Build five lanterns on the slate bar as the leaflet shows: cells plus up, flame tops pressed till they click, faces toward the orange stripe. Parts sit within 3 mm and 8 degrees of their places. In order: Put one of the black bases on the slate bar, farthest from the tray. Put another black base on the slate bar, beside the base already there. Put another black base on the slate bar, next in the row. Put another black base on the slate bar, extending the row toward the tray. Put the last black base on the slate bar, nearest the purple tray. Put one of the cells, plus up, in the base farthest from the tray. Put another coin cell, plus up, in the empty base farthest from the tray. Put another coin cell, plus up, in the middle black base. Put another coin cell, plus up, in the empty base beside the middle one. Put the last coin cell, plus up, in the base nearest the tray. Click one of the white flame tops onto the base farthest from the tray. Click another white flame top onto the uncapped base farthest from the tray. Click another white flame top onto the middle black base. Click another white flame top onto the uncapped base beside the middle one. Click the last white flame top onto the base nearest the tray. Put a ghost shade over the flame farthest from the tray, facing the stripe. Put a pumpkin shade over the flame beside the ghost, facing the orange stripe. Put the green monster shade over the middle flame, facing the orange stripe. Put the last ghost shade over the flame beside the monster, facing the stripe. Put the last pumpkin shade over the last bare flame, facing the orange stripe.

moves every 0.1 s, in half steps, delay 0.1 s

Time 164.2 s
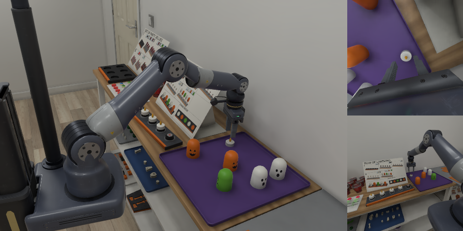C529 R566672517501600499481501598047e498582476

R500514500
R497508499
hold
hold
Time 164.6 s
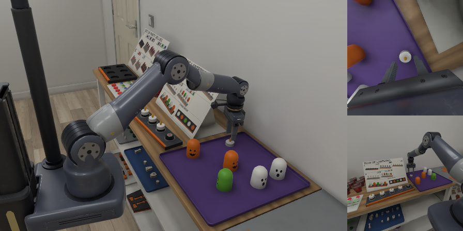C529 R566675517501600499481501598047e499585477

R499498498
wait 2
R499512498
R501526497
R501536497
R499536498
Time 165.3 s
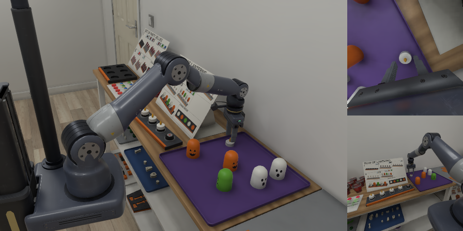C529 R566678517501600499481501598047e500586478

R497526499
R499514498
R499506498
hold
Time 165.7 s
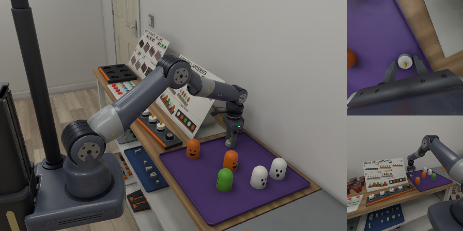C529 R567684517501600499481501598047e501589478

hold
R499498498500500500481
hold
hold
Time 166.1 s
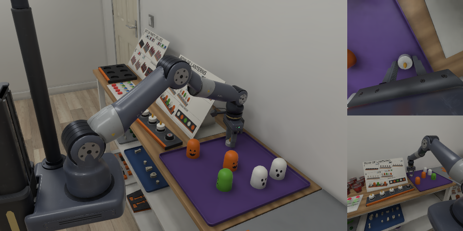C529 R567685517501600499481501598037e501589478

hold
hold
hold
R499482498
R496464497
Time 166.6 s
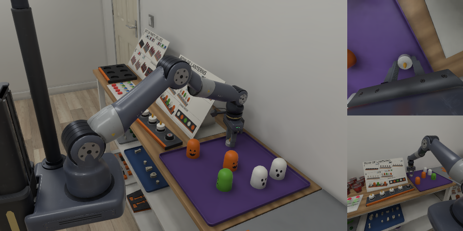C529 R567685517501600499481501598037e501589478

R488442490500498500500
R475430481500496500500
R452430470500492500500
R431442465501490502500
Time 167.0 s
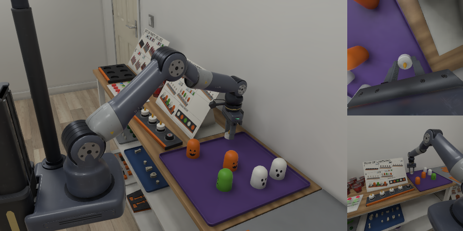C529 R561671514502600499477501597037e495577474

R414456471501488502500
R404470482500488500500
R401482497498488501500
R398490510498488501500
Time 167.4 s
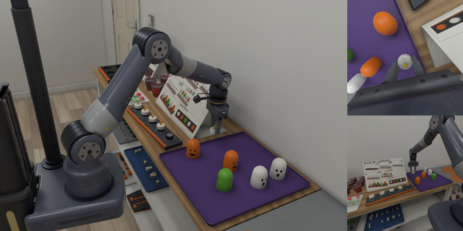C529 R541664510502600500469501595037e481563470

R398498519501488502500
R399500525501486502500
R402502528500486500500
R405506529500488500500
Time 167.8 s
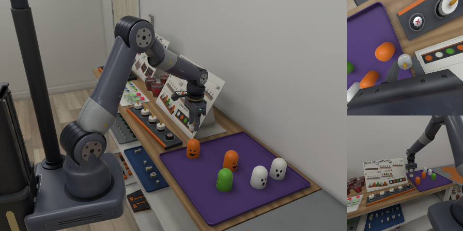C529 R520664516502600499459501591037e469556470

R407512523501492502500
R415518517501494502500
R436522509
R460524504
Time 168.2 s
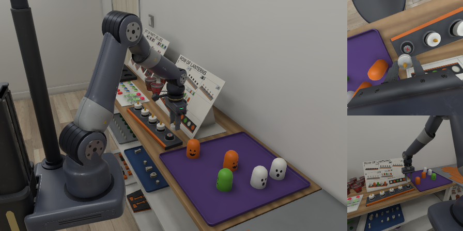C529 R502668520501600500455501589037e462554472

R478522500
R490516498
R496512497
R499508498
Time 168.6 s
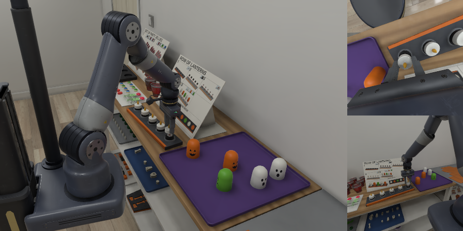C529 R499672521501600500455500589037e462554473

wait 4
R499500498
hold
hold
hold
R502510499
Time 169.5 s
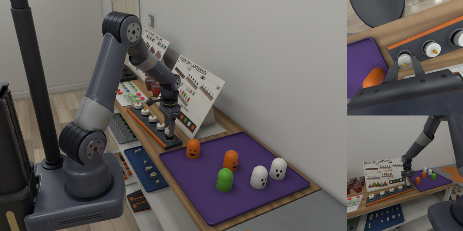C529 R499673521501600500455500589037e462555474

R504520498
R504522498
R501518497
R499514498
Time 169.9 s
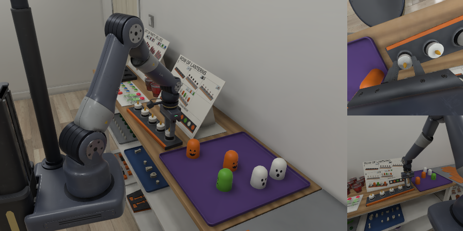C529 R500677521501600500455500589037e464557476

R499514498
R499518498
R499522498
R499522498
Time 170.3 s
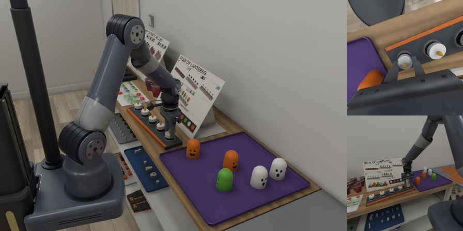C529 R500678521501600500455500589037e465557477

hold
R498516496
R498508496
R498504496
